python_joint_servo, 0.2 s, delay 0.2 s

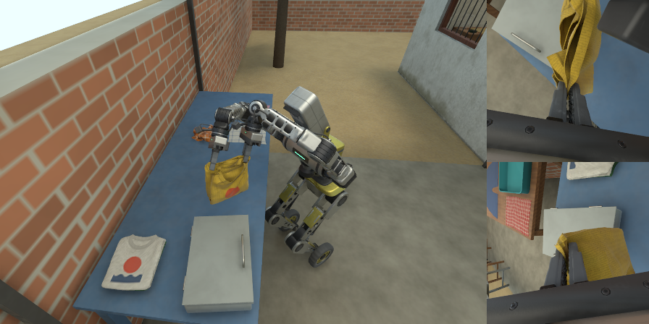R joints 128 12 -97 53 -65 70 63, 596 -5 363, 55 42 -73, -14 -81 -57, 6. L joints 140 3 -97 62 109 -106 43, 458 22 365, 41 18 -89, -16 -95 -26, 5. Torso joints 240. Base. Camera 875 690 1013, -40 -65 -65, -85 53 -1
right.servo_j([2.233, 0.206, -1.690, 0.921, -1.142, 1.217, 1.105])
right.gripper.move(0.006)
left.servo_j([2.445, 0.055, -1.688, 1.075, 1.909, -1.853, 0.748])
left.gripper.move(0.005)
torso.move(0.240)
base.move(0.000, 0.000, 0.000)

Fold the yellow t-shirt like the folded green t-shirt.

right.servo_j([2.233, 0.206, -1.690, 0.923, -1.143, 1.213, 1.106])
right.gripper.move(0.004)
left.servo_j([2.447, 0.056, -1.688, 1.074, 1.908, -1.855, 0.746])
base.move(0.000, 0.000, 0.252)
